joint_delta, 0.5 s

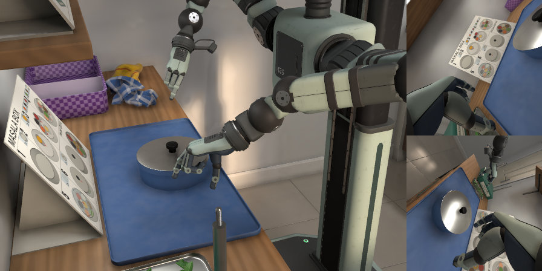R joints 158 45 32 139 25 -1 -79, 406 -141 189, 31 -13 -94, 37 93 -1, 47, tips 12 -2 104, 12 80 105, 5 37 62, -8 34 55. L joints 150 71 24 137 29 30 -67, 469 251 141, 34 3 -94, -88 35 -31, 47, tips 13 2 104, 13 -80 105, 6 -37 62, -8 -34 56. Torso joints 641. Base. Camera 690 1056 655, -26 -86 -44, -95 31 -4

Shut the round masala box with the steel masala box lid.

done
